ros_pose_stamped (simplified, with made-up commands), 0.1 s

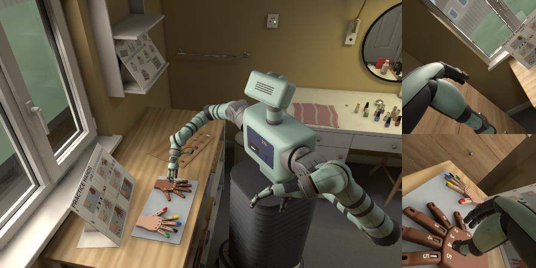R 407 -281 850, 13 20 -97, 72 65 23, 34, tips 13 17 105, 17 63 105, 3 63 105. L 355 363 1250, 38 -18 -91, -82 38 -42, 81, tips 13 10 103, 18 -89 104, 3 -90 105. Base. Camera 783 802 1930, -37 -73 -58, -88 47 -3
right_pose: {position: {x: 0.4075, y: -0.2814, z: 0.8501}, orientation: {x: 0.399, y: 0.909, z: 0.119, w: 0.018}}
right_gripper: {position: 0.0335}
right_thumb: {thumb_x: 0.0126, thumb_y: 0.0166, thumb_z: 0.1047}
right_index: {index_x: 0.0173, index_y: 0.0626, index_z: 0.1053}
right_middle: {middle_x: 0.0033, middle_y: 0.0627, middle_z: 0.1052}
left_pose: {position: {x: 0.3553, y: 0.3626, z: 1.2500}, orientation: {x: -0.525, y: 0.824, z: -0.181, w: 0.116}}
left_gripper: {position: 0.0806}
left_thumb: {thumb_x: 0.0128, thumb_y: 0.0104, thumb_z: 0.1033}
left_index: {index_x: 0.0178, index_y: -0.0891, index_z: 0.1042}
left_middle: {middle_x: 0.0034, middle_y: -0.0895, middle_z: 0.1052}
base: {forward: 0.0000, left: 0.0000, turn_left: 0.000}

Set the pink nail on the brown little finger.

right_pose: {position: {x: 0.3733, y: -0.3198, z: 0.8520}, orientation: {x: 0.412, y: 0.905, z: 0.103, w: 0.015}}
right_gripper: {position: 0.0300}
right_thumb: {thumb_x: 0.0126, thumb_y: 0.0184, thumb_z: 0.1046}
right_index: {index_x: 0.0172, index_y: 0.0603, index_z: 0.1053}
right_middle: {middle_x: 0.0034, middle_y: 0.0628, middle_z: 0.1051}
left_thumb: {thumb_x: 0.0127, thumb_y: 0.0103, thumb_z: 0.1033}
left_index: {index_x: 0.0178, index_y: -0.0891, index_z: 0.1043}
